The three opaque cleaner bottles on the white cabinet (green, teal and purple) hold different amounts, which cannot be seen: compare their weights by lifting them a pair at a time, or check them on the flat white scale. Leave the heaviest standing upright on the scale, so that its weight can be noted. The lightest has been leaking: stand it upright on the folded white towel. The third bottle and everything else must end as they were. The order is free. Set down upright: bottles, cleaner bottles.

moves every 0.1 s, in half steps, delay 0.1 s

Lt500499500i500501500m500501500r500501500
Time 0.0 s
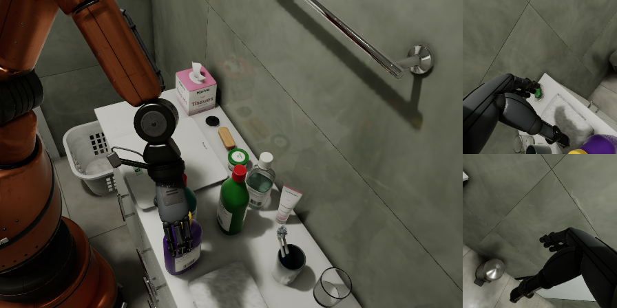C550 R424662262499600500535501406081t513490603i518589604m503590605r489590602e352581315 L488659328500600500465500594081t513510603i518411604m503411605r489410602e436567393

L500502512t500489501i500512501m500512500r500512500
L500504530i500514501
L501508557t500493501i500506501m500512500r500512500
L500514584t500495500i500504500m500505500r500505500
R499498502 L501518603t500494501i500503500m500501500r500503500
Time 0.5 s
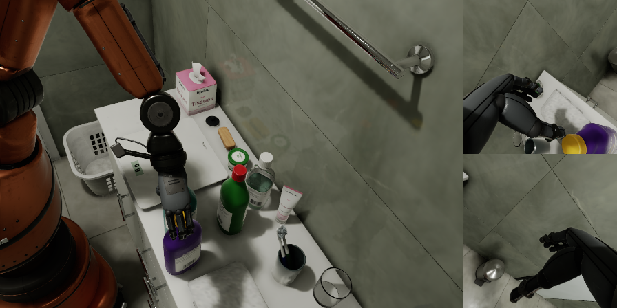C550 R424662262499600500535501406081t513490603i518589604m503590605r489590602e352581315 L489661337500600500465500594065t513500605i518422606m503423605r489423602e435566395

L501518607t501481500i500511500m500503500
L503520608t500495500i500501500m500502500
L502526606t501483498i500508500m500507499
L501524587t499508499i500496499m500499500
L501520562m500498500
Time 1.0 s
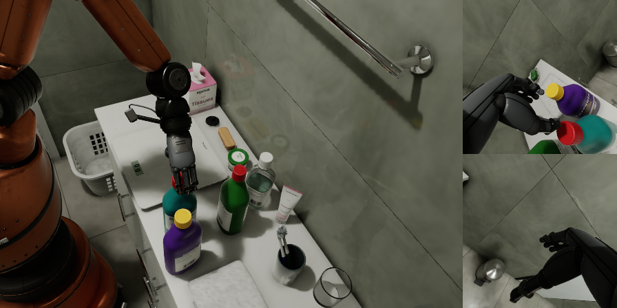C550 R424662262499600500535501406081t513490603i518589604m503590605r489590602e352581315 L489666363500600499465501593048t513488605i518429606m503427605r490424602e432565400

L501512537
Lt500506500i500497500
hold
hold
L498502499t500498500i500502500m500501500r500501500
L502514496t500495500i500506500m500505500r500505500
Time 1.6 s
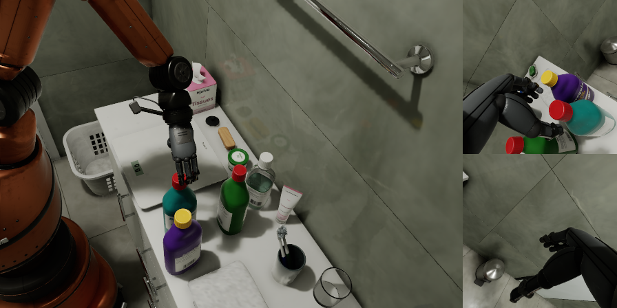C550 R424662262499600500535501406081t513490603i518589604m503590605r489590602e352581315 L489669371500600500465500594059t512497604i518425605m503425605r490424602e433566401

L503526495t500495500
L503540495t500495500i500506500m500505500r500505500
L502546496t500495500i500505500m500505500r500505500
L501540498i500505500m500505500r500505500
L500528500t500496500i500505500m500505500r500505500
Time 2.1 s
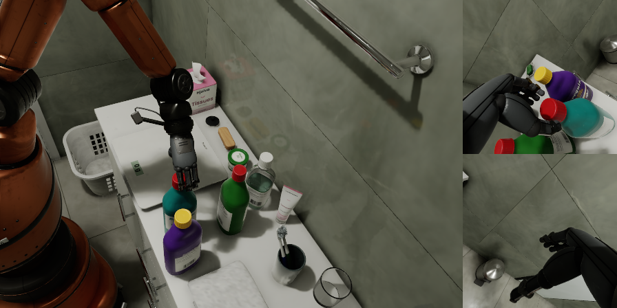C550 R424662262499600500535501406081t513490603i518589604m503590605r489590602e352581315 L490677370500600500465500594047t513491604i518432605m503431605r490430602e440569400

Lt500496500i500505500m500505500r500505500
L500504500t500496500i500505500m500505500r500505500
Lt500496500i500505500m500505500r500505500
Lt500501500i500505500m500505500r500505500
Li500504500m500505500r500505500
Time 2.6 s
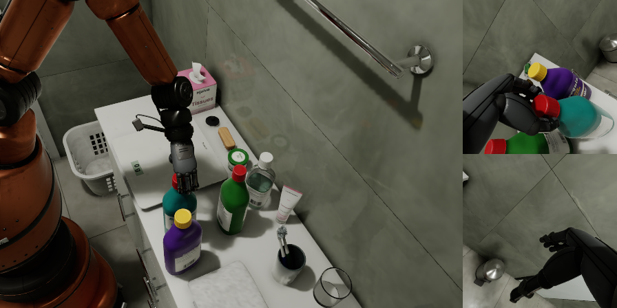C550 R424662262499600500535501406081t513490603i518589604m503590605r489590602e352581315 L490681370500600500465500594035t513486605i518440605m504439605r490438602e443571399

Li500505500m500505500r500505500
Li500499500m500505500r500505500
Li500499500m500505500r500505500
Lm500505500r500505500
Lt501490499i500506499m500502499r500504500
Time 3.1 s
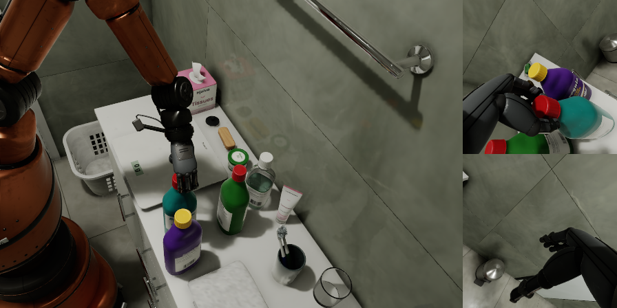C550 R424662262499600500535501406081t513490603i518589604m503590605r489590602e352581315 L490681370500600500465500594032t513488605i518442605m504445606r490446602e443571399

L499498502t501486498i500508498m500502498
L499492502
L499484502t501486498i499508498m500504498
L500470504t501485497i499510498m500506498
L498458512t501482496i499511497
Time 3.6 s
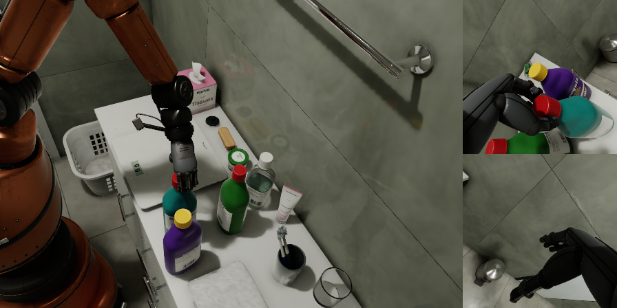C550 R424662262499600500535501406081t513490603i518589604m503590605r489590602e352581315 L490680370500600500465500594029t513485604i518443605m503444605r490449602e442571400

L496450525t501480495i500513496m500507497
L495452538t501478495i500514496m501508497
L495462556t501477494i500515495
L495474572
L493486587
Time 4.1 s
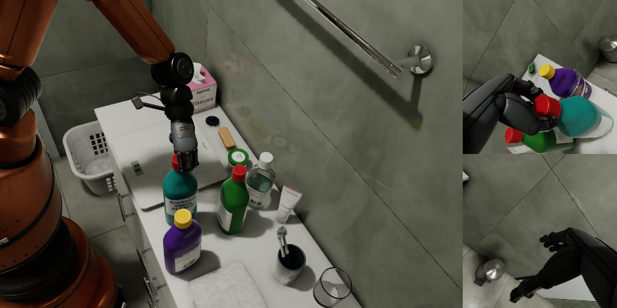C550 R424662262499600500535501406081t513490603i518589604m503590605r489590602e352581315 L490670379500600500465500594028t513485605i518443606m504445605r490449602e434566402

L492492598
L491494604
L494494608
L493496610
L491496609
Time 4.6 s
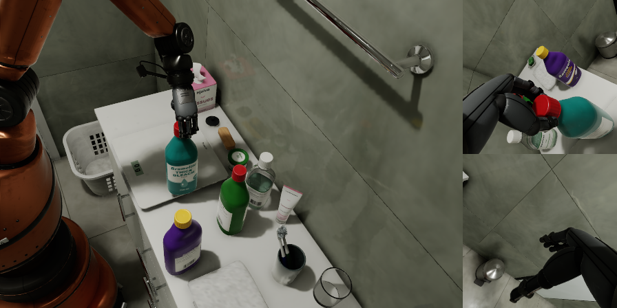C550 R424662262499600500535501406081t513490603i518589604m503590605r489590602e352581315 L488668402500600500465500594028t512485604i519443605m504445605r490449602e436568405

L492496607
L491494609
L491494604
L493496601t503477494
L494498590
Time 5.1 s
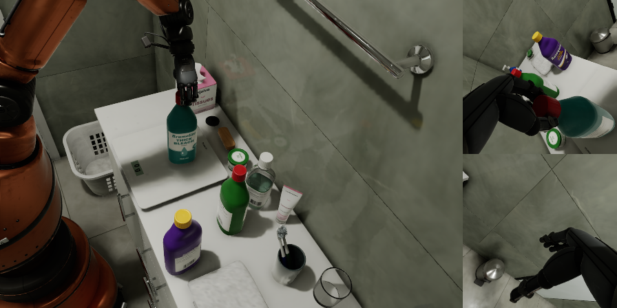C550 R424662262499600500535501406081t513490603i518589604m503590605r489590602e352581315 L487669431500600500465500594028t512485604i519443605m504445605r490449602e445576412

L493502576
L494508561
L495512547
L495514529
L498514517
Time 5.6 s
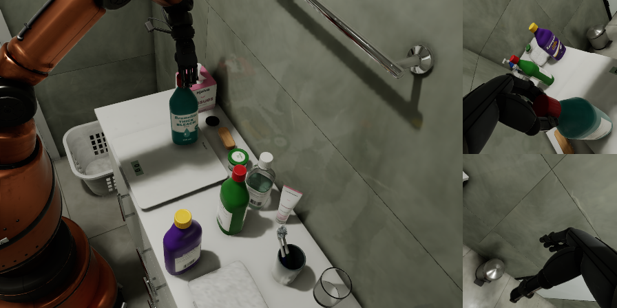C550 R424662262499600500535501406081t513490603i518589604m503590605r489590602e352581315 L486671453500600500465500594028t512485605i519443605m504445605r490449602e452586421

L499510506
L497506501
L498500499
hold
Lt504477494
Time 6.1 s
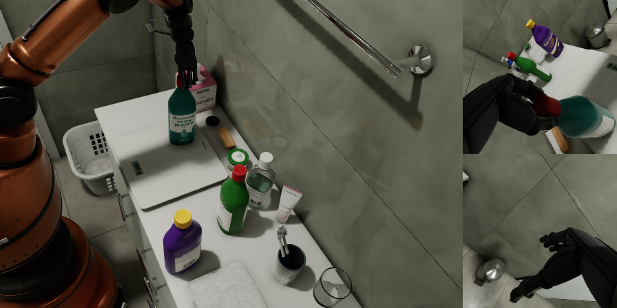C550 R424662262499600500535501406081t513490603i518589604m503590605r489590602e352581315 L485674455500600500465500594028t513485605i519443605m504445605r490449602e453588423

hold
L500502500t502482496i499511497m500506498
Lt499494499i499504499m500502499
Lt498501500i500499500m500498500r500499500
Lt498503500i500497500m500496500r500496500
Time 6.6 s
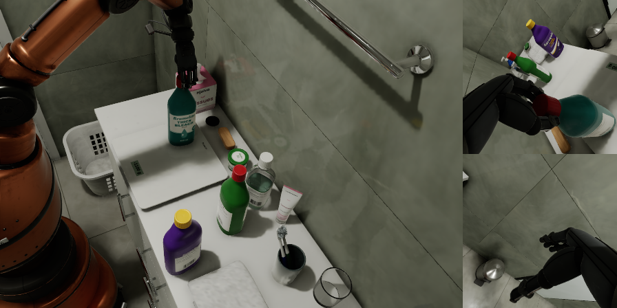C550 R424662262499600500535501406081t513490603i518589604m503590605r489590602e352581315 L485675455500600500465500594028t514485605i518443605m504445605r490449602e453588423

Lt499505500i501495500m500495500r500494500
Lt499511500i500486500m500485500r500481500
Lt500506500i499487500m500487500
Lt500502500i499492500r500487500
Li499499500
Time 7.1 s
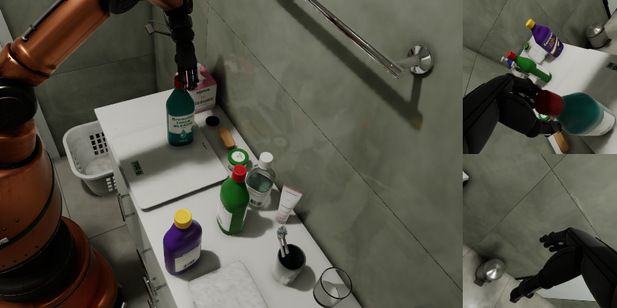C550 R424662262499600500535501406081t513490603i518589604m503590605r489590602e352581315 L486675455500600500465500594050t513494605i518430606m504432606r490434603e453588423

hold
hold
hold
L498482499t500504500i500496500m500496500r500495500
L499462497
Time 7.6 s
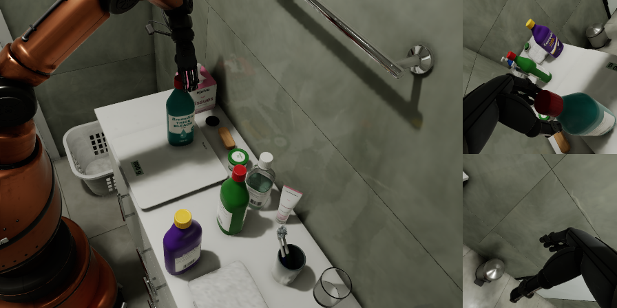C550 R424662262499600500535501406081t513490603i518589604m503590605r489590602e352581315 L485675455500600500465500594051t513493605i518429606m504429605r490429602e453588423

L505450491
L511448481
L524464456
L537484431
L547494414
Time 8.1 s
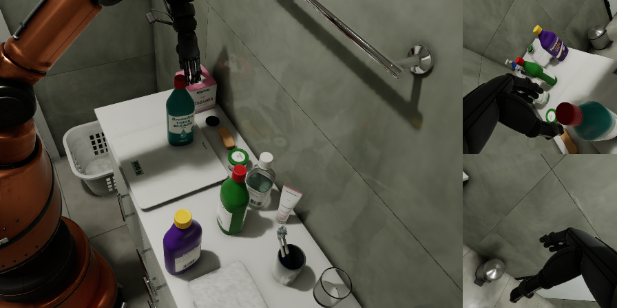C550 R424662262499600500535501406081t513490603i518589604m503590605r489590602e352581315 L488664451500600500465500594059t513496605i518425606m504425605r489425602e449582418

L551498407
L553500403
L551500402
L552498405
L553500403
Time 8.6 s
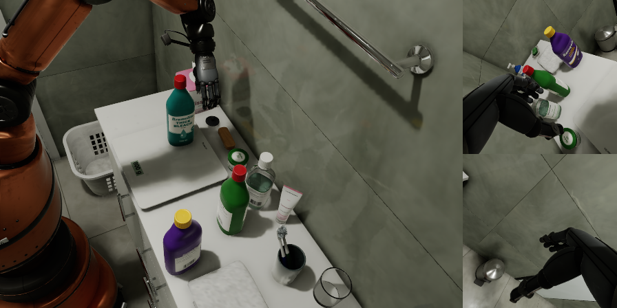C550 R424662262499600500535501406081t513490603i518589604m503590605r489590602e352581315 L501664426500600500465500594059t513496605i518425606m504425605r489425602e447577409

L553504403
L553508403
L552514405
L552518405
L552518405
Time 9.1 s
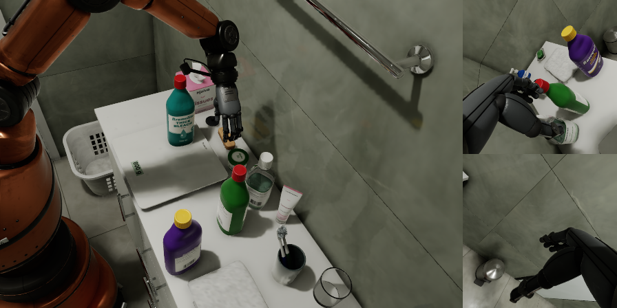C550 R424662262499600500535501406081t513490603i518589604m503590605r489590602e352581315 L515665400500600500465500594059t513496605i518425606m504425605r489425602e450577403

L548516412
L537512431
L525508454
L511504479
hold
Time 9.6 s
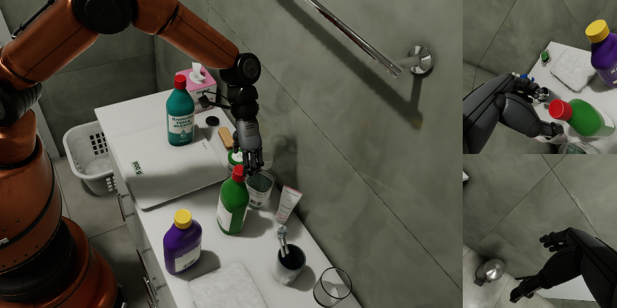C550 R424662262499600500535501406081t513490603i518589604m503590605r489590602e352581315 L526669379500600500465500594059t513496605i518425606m504425605r489425602e457583396

hold
hold
hold
L498512499t500496500i500503500m500505500r500504500
L498526499
L497540501t500496500m500505500r500504500
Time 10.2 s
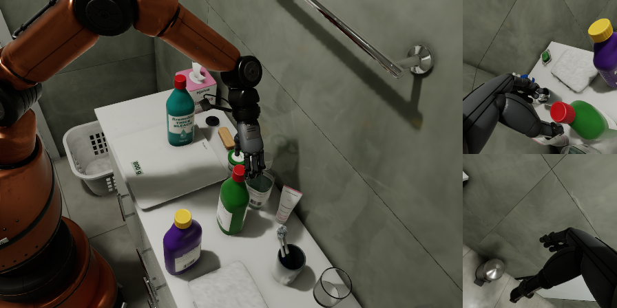C550 R424662262499600500535501406081t513490603i518589604m503590605r489590602e352581315 L526670378500600500465500594058t513496605i518426606m504426605r490425602e457583396

L499544502t500496500i500503500m500505500r500505500
L499540502t500496500m500505500r500505500
L499526502i500503500m500505500r500505500
L498514499t500496500i500503500m500505500r500505500
Lt500496500i500504500m500505500r500505500
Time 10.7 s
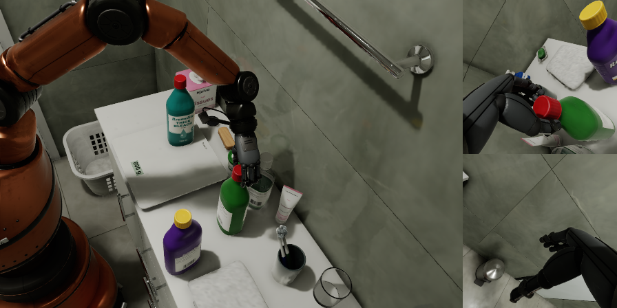C550 R424662262499600500535501406081t513490603i518589604m503590605r489590602e352581315 L526680379500600500465500594045t513490605i518430606m504434605r490433602e461588396

Lt500496500i500504500m499505500r500505500
Lt500501500i500505500m499505500r500506500
Li500506500m500505500r500506500
Li500506500m500506500r500506500
Li500507500m500506500r500506500
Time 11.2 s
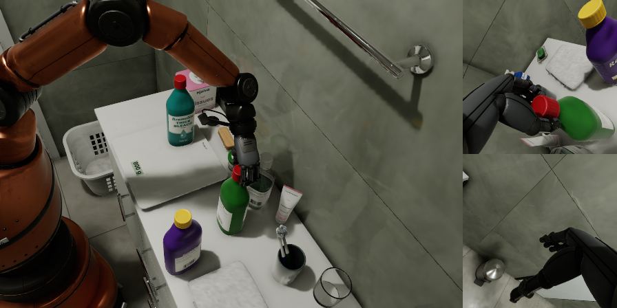C550 R424662262499600500535501406081t513490603i518589604m503590605r489590602e352581315 L526681378500600500465500594037t513488605i517437606m503441605r490441602e461588396

Li500507500m500506500r500506500
Li500507500m500501500r500506500
Li500507499r500506500
Lt500497499i500504499m500501499r500505500
Lt500488498i500506498m500505498
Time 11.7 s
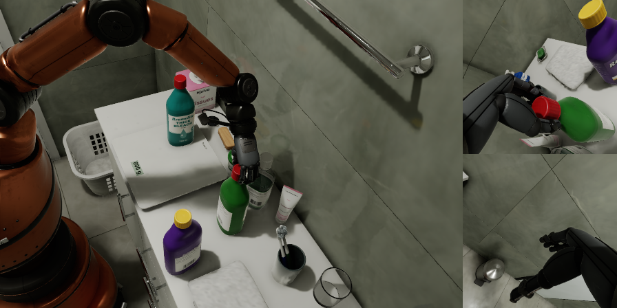C550 R424662262499600500535501406081t513490603i518589604m503590605r489590602e352581315 L526681378500600500465500594032t513490605i518445606m503446606r490449603e461588396

L499494502t501480497i500509497m500507498
L499488502t501484498i500508497m500505498
L497476501t501483498i499510497m501506498
L492462502t501481496i499512496m501507497
L482456508t502478496i499513496
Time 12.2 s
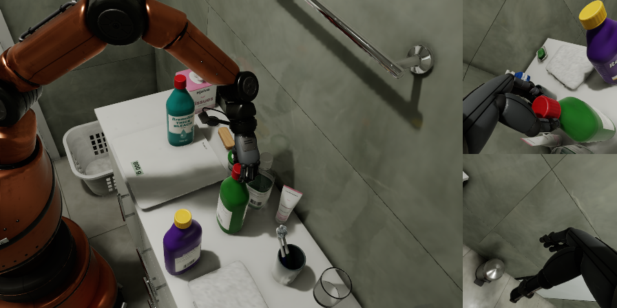C550 R424662262499600500535501406081t513490603i518589604m503590605r489590602e352581315 L526679379500600500465500594029t513488604i518446606m503447606r490453603e460587396

L469454515t502476495i499515495m500508497
L457460524t502475494
L446470532
L433480543m501509496
L422490551
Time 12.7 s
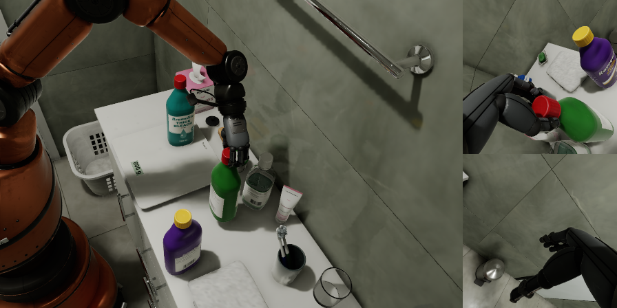C550 R424662262499600500535501406081t513490603i518589604m503590605r489590602e352581315 L517670384500600500465500594028t513487604i517445606m503447606r490453603e451578399

L416494559
L415496565
L415496568
L417496569
L420496572
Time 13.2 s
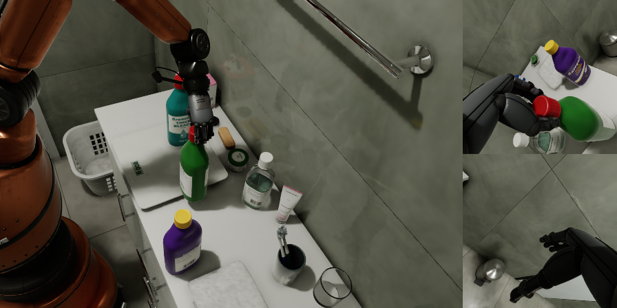C550 R424662262499600500535501406081t513490603i518589604m503590605r489590602e352581315 L496669400501600500465500593028t513486605i517445606m503447606r490453603e440570404

L422498576
L424498577
L428496579
L431496581
L435496581
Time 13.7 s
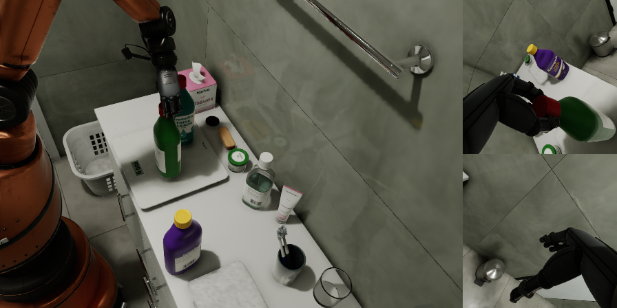C550 R424662262499600500535501406081t513490603i518589604m503590605r489590602e352581315 L477669418500600500465500594028t513486605i517445606m503447606r490453603e434567408

L444500579
L452502572
L462508557
L471512546
L480516532
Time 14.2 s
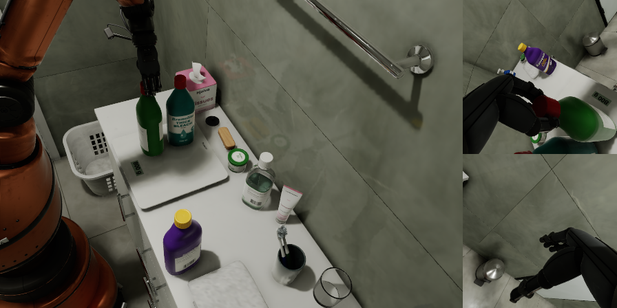C550 R424662262499600500535501406081t513490603i518589604m503590605r489590602e352581315 L461670440500600500465500594028t513486605i517445606m503447606r490453603e439572413

L489518521
L494514511
L498510504
hold
L498500499
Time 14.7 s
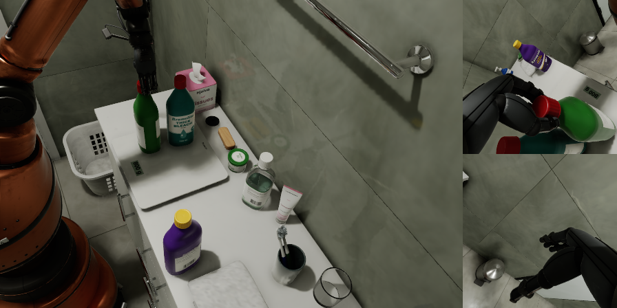C550 R424662262499600500535501406081t513490603i518589604m503590605r489590602e352581315 L459675445500600500465500594028t513486605i517445606m503447606r490453603e444576417

hold
hold
Lt500476494i500516494
L500500500t500488498i500508498m500505498
Lt501500500i499500500m500501500
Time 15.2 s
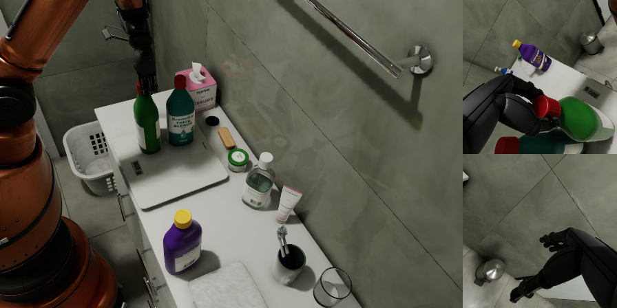C550 R424662262499600500535501406081t513490603i518589604m503590605r489590602e352581315 L458675445500600500465500594028t513486605i517445606m503447606r490453603e444576417

Lt501502500i499498500m500498500r500498500
Lt501504500i499496500m500496500r500495500
Lt500508499i500487499m500485499r500484500
Lt500510500i500482499m501484499r500480500
Lt499503500i501487499m500485499r500484500
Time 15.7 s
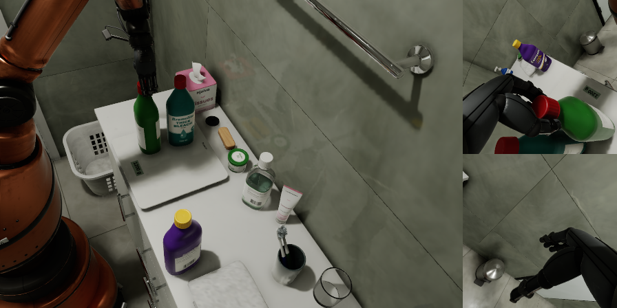C550 R424662262499600500535501406081t513490603i518589604m503590605r489590602e352581315 L459675445500600500465500594038t513491604i517440606m503441606r490447603e444577417

Lt499498500i501495500m500494500r500489499
Li500501500m500499500
Lt500497500i500502500
Lr500499500
hold
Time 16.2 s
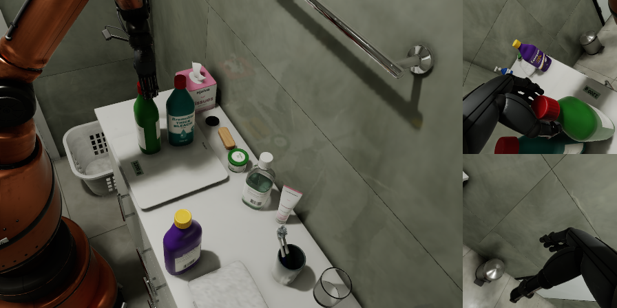C550 R424662262499600500535501406081t513490603i518589604m503590605r489590602e352581315 L459675445500600500465500594052t512493604i517429605m503429605r489429602e444577417

hold
L500480500t500506500i500494500m500494500r500494500
L501460498
L501448489
L507448474
L519466444
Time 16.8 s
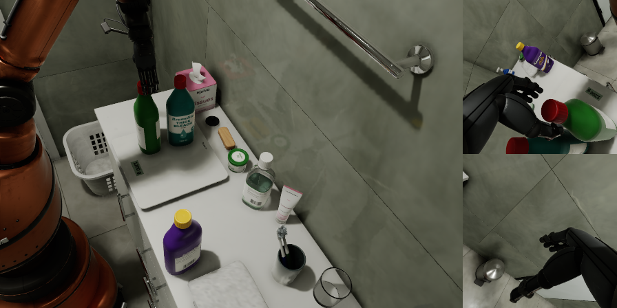C550 R424662262499600500535501406081t513490603i518589604m503590605r489590602e352581315 L459668444500600500465500594061t512498604i518424605m503424605r489423602e439572414

L531486419
L536496401
L538498393
L538500393
L538500393
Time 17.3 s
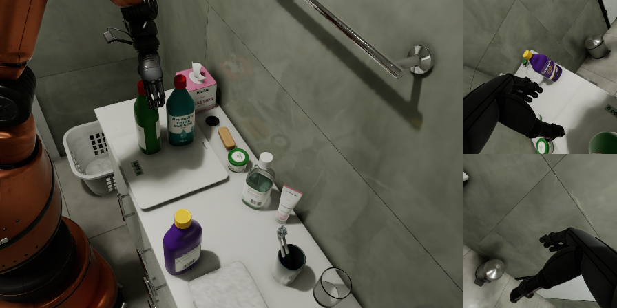C550 R424662262499600500535501406081t513490603i518589604m503590605r489590602e352581315 L467664422500600500465500594063t513498604i518423605m503423605r489423602e427564407

L539500391
L539500391
L539500394
L539502394
L539510394
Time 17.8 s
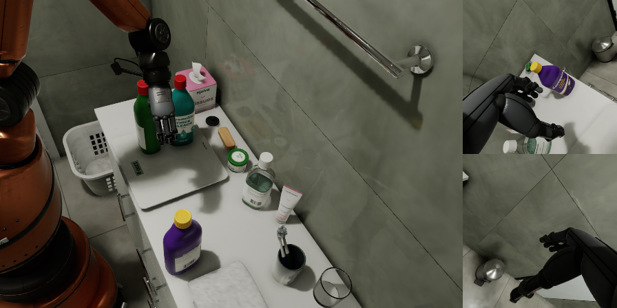C550 R424662262499600500535501406081t513490603i518589604m503590605r489590602e352581315 L477664393500600500465500594063t513498604i518423605m503423605r489423602e422561404

L538518393
L537522395
L538522393
L538522396
L536520401
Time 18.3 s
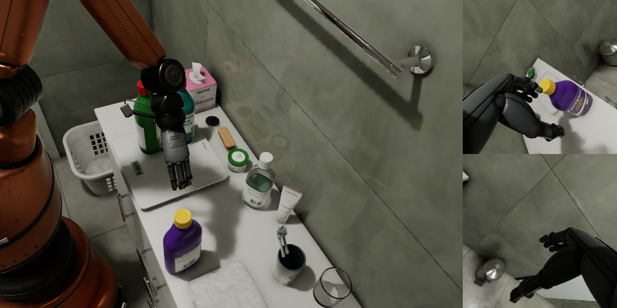C550 R424662262499600500535501406081t513490603i518589604m503590605r489590602e352581315 L487668365500600500465500594063t513498604i518423605m503423605r489423602e432565400

L529516422
L520510447
L509504475
hold
hold
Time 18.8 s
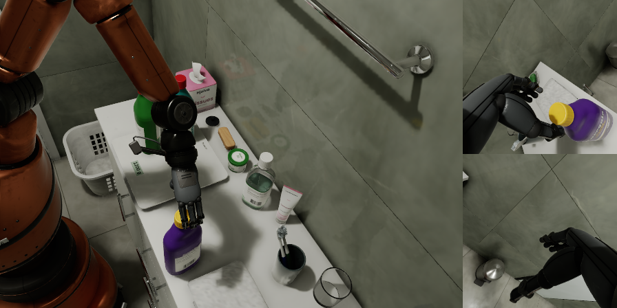C550 R424662262499600500535501406081t513490603i518589604m503590605r489590602e352581315 L493672346500600500465500594063t513498604i518423605m503423605r489423602e441570394

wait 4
L499498502
hold
hold
hold
L502512501t500494500i500506500m500505500r500505500e511508506
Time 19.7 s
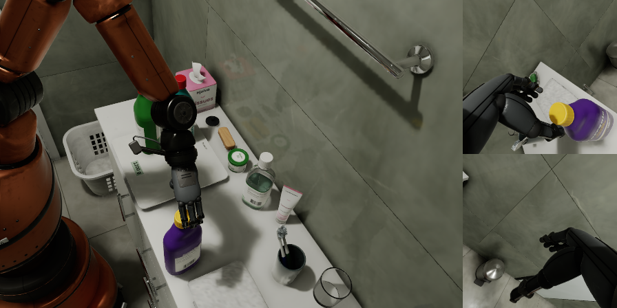C550 R424662262499600500535501406081t513490603i518589604m503590605r489590602e352581315 L493672347500600500465500594063t513498604i518423605m503423605r489423602e441570394

L502528501
L501540503i500506500m500505500r500505500
L500546500t500495500i500506500m500505500r500505500
L500538500t500495500i500505500m500505500r500505500
L500526500i500505500m500505500r500505500
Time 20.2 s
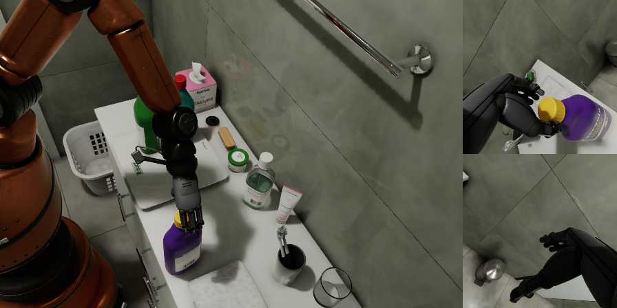C550 R424662262499600500535501406081t513490603i518589604m503590605r489590602e352581315 L494680347500600500465500593051t513493604i518430605m503429605r489428602e447574395

L499514502t500496500i500505500m500505500r500505500
Lt500496500i500505500m500505500r500505500
Lt500496500i500505500m500505500r500505500
Lt500496500i500505500m500505500r500505500
Lt500501500i500499500m500505500r500505500
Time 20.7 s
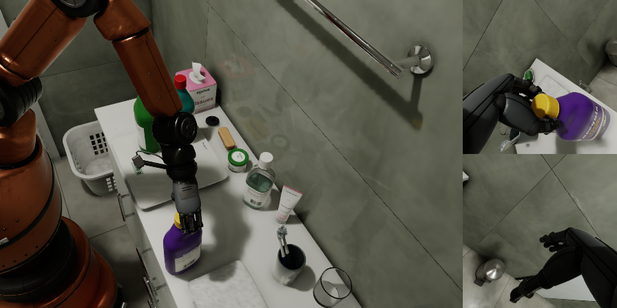C550 R424662262499600500535501406081t513490603i518589604m503590605r489590602e352581315 L494684347500600500465500594037t513487604i518438605m504437605r489437602e449576394

Li500499500m500505500r500505500
Lt500499500i500501500m500499500r500505500
Lt501488498i500506499m500501499
Lt502479496i500511498m500503499
Lt502474494i500514497m500507498
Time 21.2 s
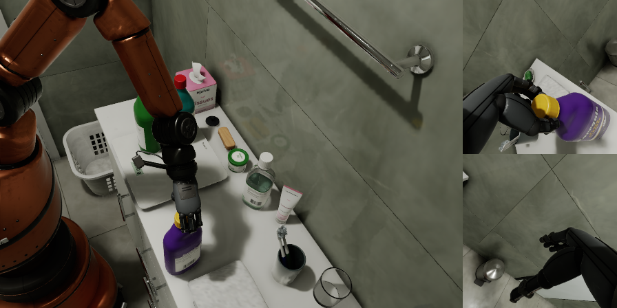C550 R424662262499600500535501406081t513490603i518589604m503590605r489590602e352581315 L494684347500600500465500594034t513486604i518439605m503439605r490444602e449576394

Lt502477494
L500498500t502477494i499516496m500509498r500502500
L500492500
L499482502
L497470505
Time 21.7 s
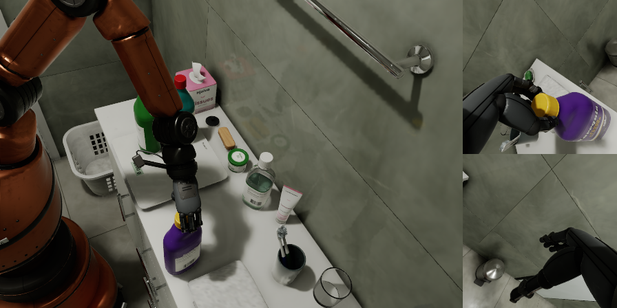C550 R424662262499600500535501406081t513490603i518589604m503590605r489590602e352581315 L494683347500600500465500594032t513484604i518439605m503440605r490446602e449575394

L495462513
L490458527
L488460539
L483468557
L478480570t502477494i499517496m501503499
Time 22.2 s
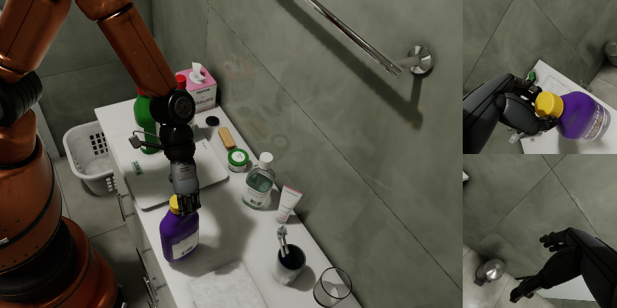C550 R424662262499600500535501406081t513490603i518589604m503590605r489590602e352581315 L492674352500600500465500594030t512484604i518439605m503443605r490446602e441570397

L474488586
L470496597
L469498604i499518495
L468498605
L467498607
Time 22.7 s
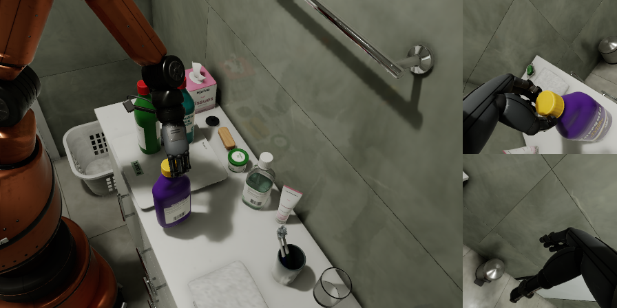C550 R424662262499600500535501406081t513490603i518589604m503590605r489590602e352581315 L484672378500600500465500594029t511482604i517438606m504443605r490446602e433566402

L467498607
L468500605
L469500599
L473502588
L476506578
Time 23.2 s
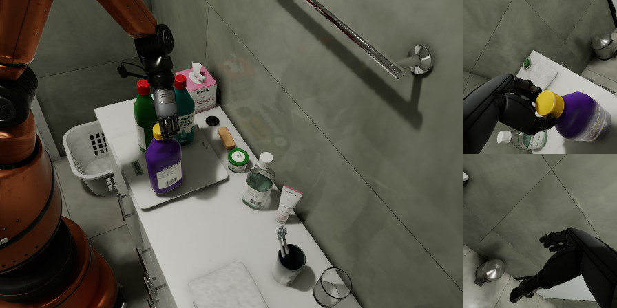C550 R424662262499600500535501406081t513490603i518589604m503590605r489590602e352581315 L476672406500600500465500594029t511482604i517438606m504443605r490446602e431565405

L481512560t504478494
L486516547
L490518531
L495518518
L498514508
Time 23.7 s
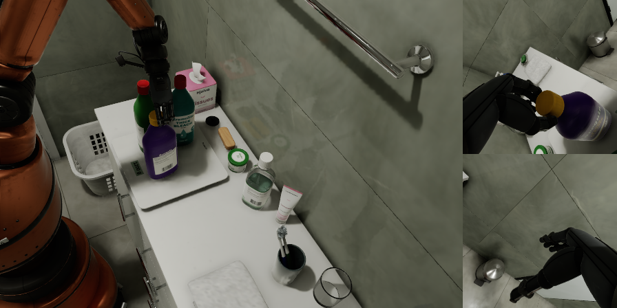C550 R424662262499600500535501406081t513490603i518589604m503590605r489590602e352581315 L472676419500600500465500594029t512483604i517438606m504443605r490446602e437569409

L499510502
hold
hold
hold
L499508497t502489498i500509498m500501500
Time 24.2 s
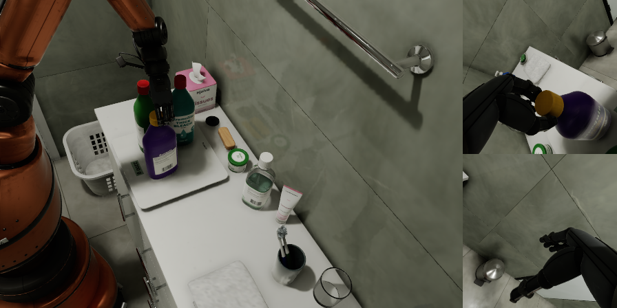C550 R424662262499600500535501406081t513490603i518589604m503590605r489590602e352581315 L472677420500600500465500594029t512483604i517438606m504444604r490446602e439570409

Lt501500500i500501500m500501500
Lt500502500i500498500m500498500r500498500
Lt500504500i500496500m500495500r500495500
L498506499t501509500i500490500m500486501r500488500
Lt501512500i500488500m500484501r500483500
